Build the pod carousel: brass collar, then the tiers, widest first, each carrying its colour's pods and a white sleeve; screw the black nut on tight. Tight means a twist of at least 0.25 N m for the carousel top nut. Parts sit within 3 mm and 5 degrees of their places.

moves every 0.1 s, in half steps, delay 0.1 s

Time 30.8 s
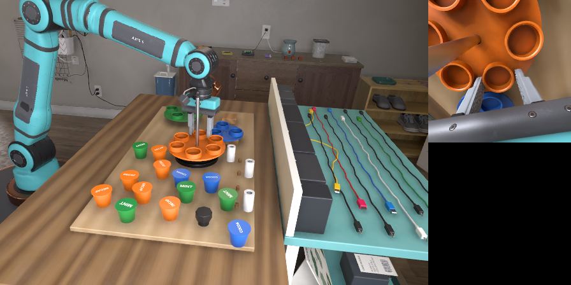C527 R491607478500600500407500536051

hold
hold
hold
hold
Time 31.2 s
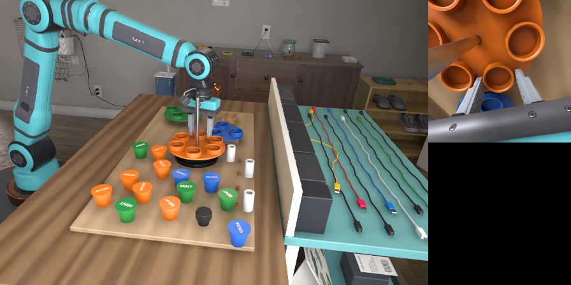C527 R491607478500600500407500536051

hold
hold
R499480502
R497460503
R491434504500502498500
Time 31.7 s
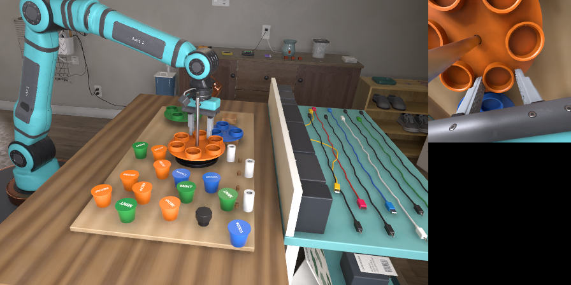C527 R491605478500600500407500536051

R482418510500506498500
R456424523500514500500
R432440533500524500508
R409464532500530500500
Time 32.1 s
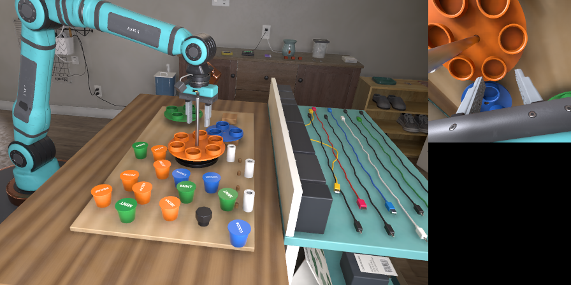C527 R487595480500600500409500541055

R398484520500534500500
R399498483500538500500
R408508444500540500500
R424512405500544500500
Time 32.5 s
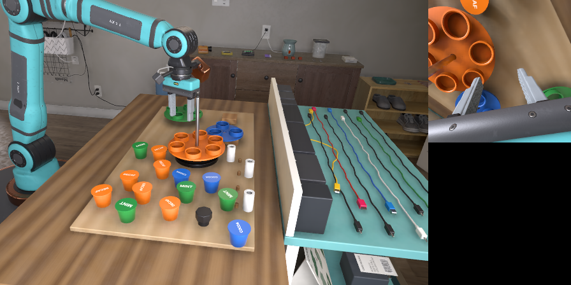C527 R472593479500600500418500557059

R437514381500544500500
R448520377500540500500
R458526383498534500500
R468532411498524500500
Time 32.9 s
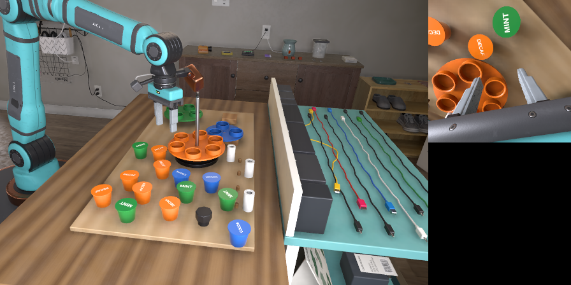C527 R464596462501600501432500573059

R479532439
R488524468
hold
hold
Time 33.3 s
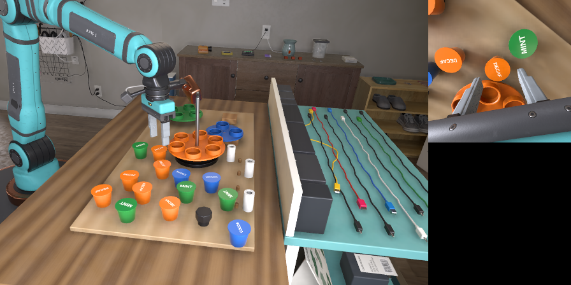C527 R462601454500600500437500577059

hold
hold
R498512500
R498526499
R498538499
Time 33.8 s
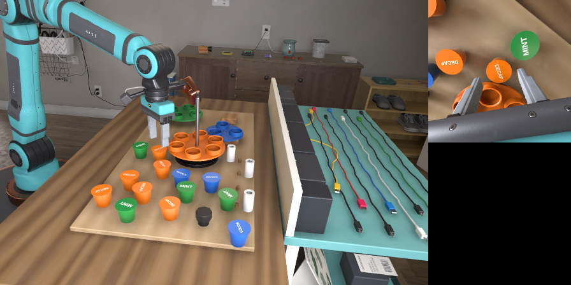C527 R462602453500600500437500577059

R498542500
R499536502
R499526502500500500497
R499514502500500500496
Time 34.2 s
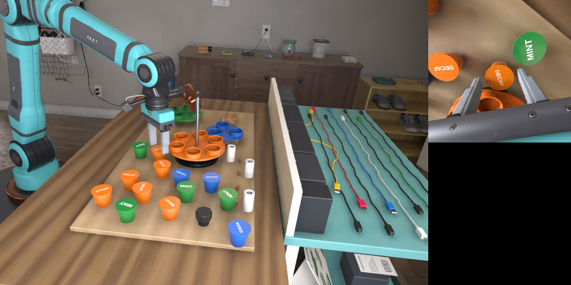C527 R462608453500600500437500577059

R498508500500500500497
hold
R498500500500500500497
hold
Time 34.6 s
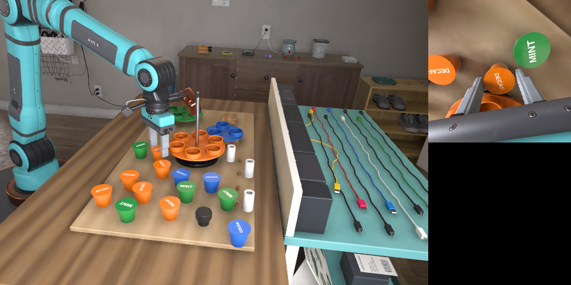C527 R462610453500600500437500577050

R499498502500500500497
hold
R499496502500500500497
hold
hold
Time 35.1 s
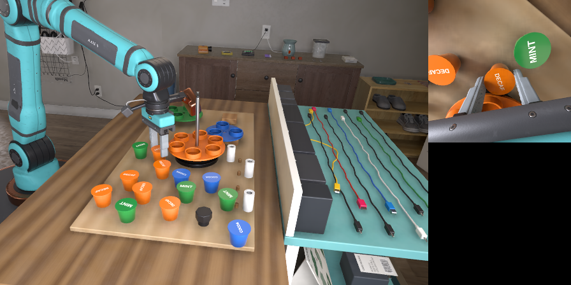C527 R462610453500600500437500577047

R499480502
R499462502500498500500
R500444502500486500500
R502434501500474500500
R505432503500462500500
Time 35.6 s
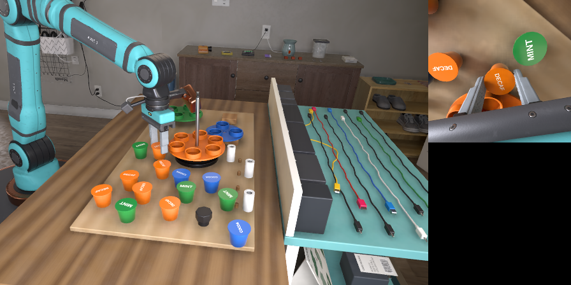C527 R462605453500600500435500576047

R509432502500456500500
R515436505500450500500
R524440505500450500500
R534450506500448500500
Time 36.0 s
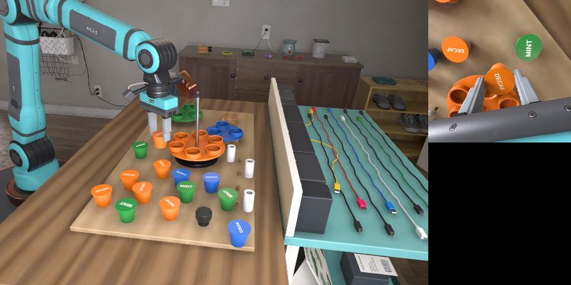C527 R463595453500600500419500559047

R543462506500450500500
R549480507500454500500
R549496507500460500500
R541512507500472500500
